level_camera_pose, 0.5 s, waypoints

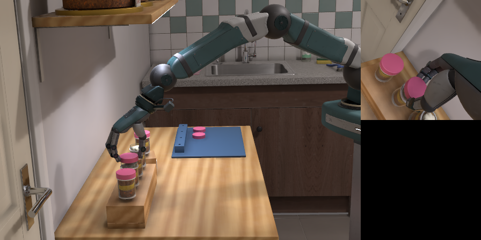R -160 479 1406, 0 100 0, -96 0 -27, 47, tips 15 16 124, 22 77 125, 4 77 125. Base. Camera 643, -1 26 96, 100 3 0
R460620601500600500404500473047t500500500i500500500m500500500 B500500500

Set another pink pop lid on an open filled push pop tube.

R460623601500600500404500473032t501508499i500494499m500498499
